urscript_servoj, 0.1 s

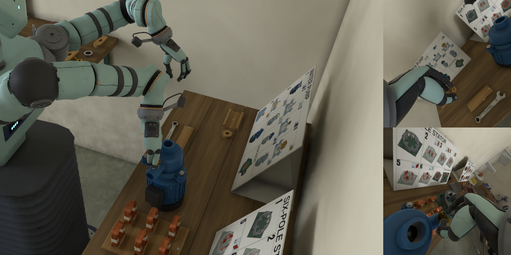R joints 138 28 -120 84 152 -111 174, 511 -75 212, -1 -1 -100, 26 -97 1, 7, tips 16 24 91, 15 53 92, 6 35 58. L joints 77 78 -35 120 113 -108 85, 481 237 267, 0 1 -100, -99 14 0, 16, tips 13 -25 105, 18 -53 105, 3 -54 105. Torso joints 229. Base. Camera 702 -716 938, -12 74 -67, 97 23 8
servoj([2.4133, 0.4882, -2.0964, 1.4583, 2.6443, -1.9351, 3.0290]) # right
rq_move(232) # right
set_thumb([0.016, 0.024, 0.091]) # right
set_index([0.015, 0.053, 0.092]) # right
set_middle([0.006, 0.035, 0.058]) # right
servoj([1.3444, 1.3659, -0.6190, 2.0897, 1.9768, -1.8818, 1.4814]) # left
rq_move(205) # left
set_thumb([0.013, -0.025, 0.105]) # left
set_index([0.018, -0.053, 0.105]) # left
set_middle([0.003, -0.054, 0.105]) # left
set_torso([0.229])
set_base([0.000, 0.000, 0.0000])

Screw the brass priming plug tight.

servoj([2.4221, 0.4917, -2.0968, 1.4571, 2.6532, -1.9424, 3.0259]) # right
rq_move(234) # right
set_thumb([0.015, 0.025, 0.090]) # right
set_middle([0.006, 0.036, 0.062]) # right
set_thumb([0.012, -0.025, 0.105]) # left
set_base([0.000, 0.000, 0.0001])
